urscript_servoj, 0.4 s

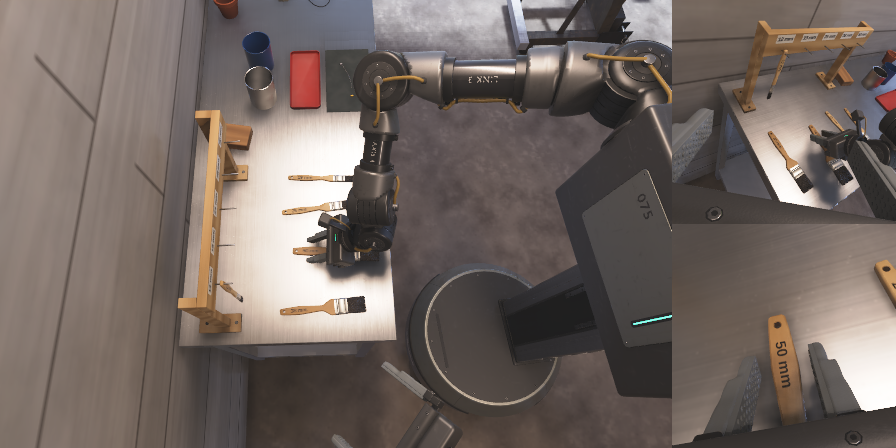R joints 77 23 -125 98 -36 -59 -20, 587 -204 16, 69 -8 -72, -12 -99 0, 40. L joints 66 48 -44 134 -65 -23 -61, 526 140 371, 60 -65 -47, -69 -72 12, 110. Torso joints 846. Camera 560 110 1052, -3 -34 -94, -99 12 -1
servoj([1.3524, 0.4096, -2.1904, 1.7127, -0.6331, -1.0382, -0.3514]) # right
rq_move(162) # right
servoj([1.1454, 0.8396, -0.7627, 2.3440, -1.1418, -0.4000, -1.0620]) # left
rq_move(0) # left
set_torso([0.846])

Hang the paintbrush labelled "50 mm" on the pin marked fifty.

servoj([1.3523, 0.4091, -2.1907, 1.7117, -0.6324, -1.0374, -0.3516]) # right
rq_move(255) # right
